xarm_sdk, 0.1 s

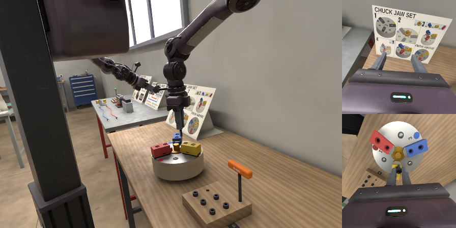R 335 -52 975, 0 0 -100, 90 43 0, 15. L 540 374 1060, 81 -15 -57, -18 -98 0, 70. Base. Camera -198 -628 1232, 63 73 -26, 74 -67 -10
right.set_servo_cartesian([335.2, -52.3, 974.7, 180.0, 0.2, 115.4])
right.set_gripper_position(113)
left.set_servo_cartesian([540.1, 373.9, 1060.4, -179.9, -55.2, -10.3])
left.set_gripper_position(540)
base.move(0.0, 0.0, 0.0)

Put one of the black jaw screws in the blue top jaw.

right.set_servo_cartesian([351.0, -16.2, 974.1, 180.1, 0.2, 135.9])
right.set_gripper_position(3)
left.set_servo_cartesian([540.0, 374.1, 1060.0, -179.9, -55.2, -10.3])
base.move(0.1, 0.0, 0.0)
